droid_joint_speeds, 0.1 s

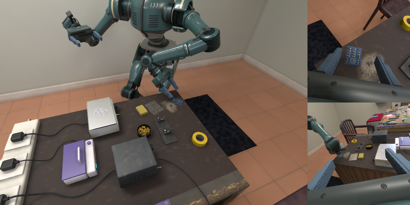R joints 21 40 -3 118 -77 63 -38, 451 -145 266, 34 92 -17, 94 -35 0, 110. L joints 86 40 -111 110 -118 114 159, 405 310 65, 4 74 -67, 100 -5 -1, 72. Torso joints 247. Camera 1046 478 574, -68 -30 -67, -42 91 2

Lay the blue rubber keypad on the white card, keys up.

[-0.03, -0.01, 0.00, -0.01, 0.00, -0.01, -0.04, 0.00, -0.06, -0.07, -0.04, -0.19, 0.06, -0.02, 0.02, 0.34, 0.014]
